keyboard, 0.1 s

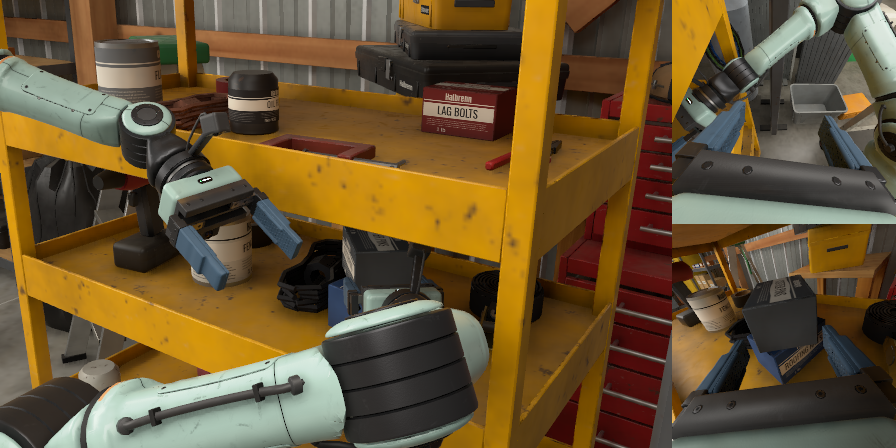R 75 409 911, -13 16 98, 99 0 13, 94. L -85 293 725, 64 49 -59, -70 7 -71, 94. Camera 504, 0 33 94, 100 -1 0

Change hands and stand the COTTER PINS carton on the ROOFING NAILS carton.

R> a7 f2 s19 q1
